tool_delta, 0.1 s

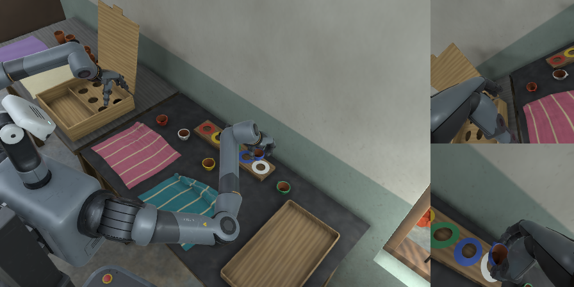R 175 1050 934, -1 100 -1, 74 1 67, 45, tips 17 14 124, 26 75 125, 6 75 125, -15 69 121. L -397 908 1118, 0 100 0, -45 0 -89, 96, tips 17 13 122, 29 -106 123, 6 -107 125, -18 -107 121. Base. Camera 1945, 0 73 68, 100 0 0

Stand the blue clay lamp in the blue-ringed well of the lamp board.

R541498507499501487485t501511499i499493499m500496500r500500500 L500500500
